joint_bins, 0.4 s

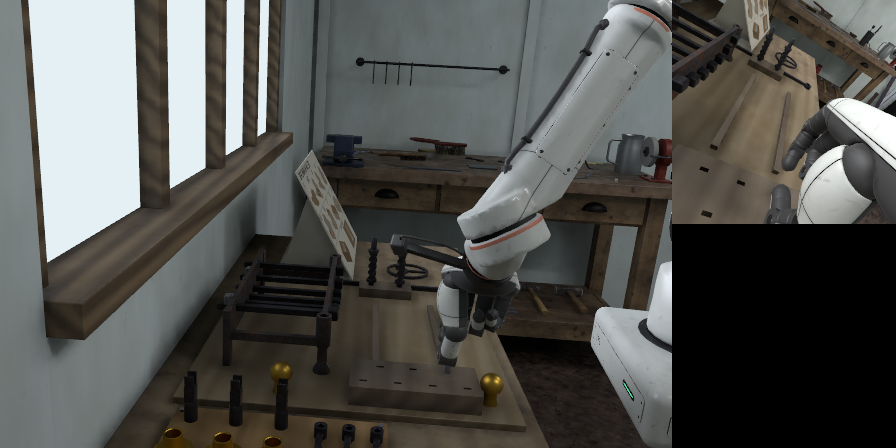R joints -32 14 132 -63 76 134, 429 46 73, 10 -10 -99, -5 -99 9, 9, tips 24 45 154, 25 89 157, 9 62 105, -14 57 94, -30 55 85. Torso joints 511. Base. Camera 476 891 481, 15 -96 -26, -98 -17 5

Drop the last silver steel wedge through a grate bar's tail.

126 128 132 130 125 134 17 128 128 128 128 128 128 128 128 128 128 128 128 128 128 128 128 128 128 128
